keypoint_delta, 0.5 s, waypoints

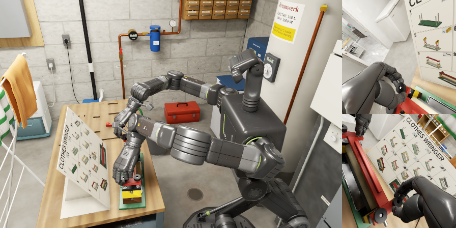R -195 726 940, 1 100 1, -77 1 -63, 19, tips 14 30 124, 24 63 125, 6 64 125, -10 40 60, -21 40 55. L -160 727 673, 0 100 0, 45 0 90, 19, tips 15 -29 124, 23 -64 125, 5 -63 125, -10 -40 60, -21 -39 54. Base. Camera 881, 2 54 84, 100 -3 0

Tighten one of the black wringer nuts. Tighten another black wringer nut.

R500500500492500465506500533t502516495i498492498m499491496r500501496l500501497 L499500499508499469493499536t500483495i499509497m500506498r500499497l500499498 B500500500
